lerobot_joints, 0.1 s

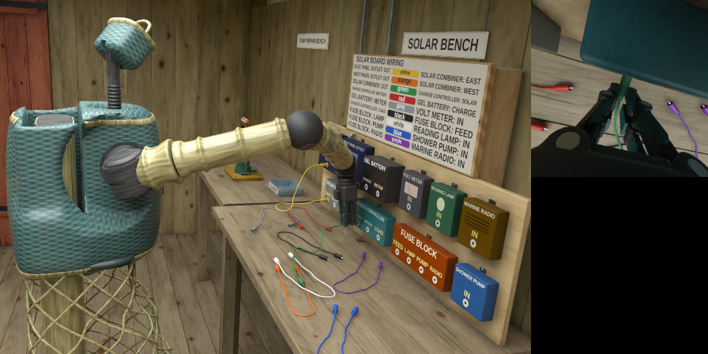R joints 111 22 52 80 108 63 -125, 900 -97 87, 14 -5 -99, -8 -100 4, 14. Torso joints 653. Base. Camera -95 -1675 726, 36 90 -26, 93 -36 5
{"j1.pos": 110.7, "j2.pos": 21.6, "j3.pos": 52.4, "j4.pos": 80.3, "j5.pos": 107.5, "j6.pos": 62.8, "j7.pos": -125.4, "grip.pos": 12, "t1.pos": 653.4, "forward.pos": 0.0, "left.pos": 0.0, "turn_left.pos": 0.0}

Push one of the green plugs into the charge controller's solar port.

{"j1.pos": 110.5, "j2.pos": 21.4, "j3.pos": 52.3, "j4.pos": 79.5, "j5.pos": 106.7, "j6.pos": 62.0, "j7.pos": -125.4, "grip.pos": 0, "t1.pos": 653.4, "forward.pos": 0.0, "left.pos": 0.0, "turn_left.pos": 0.0}
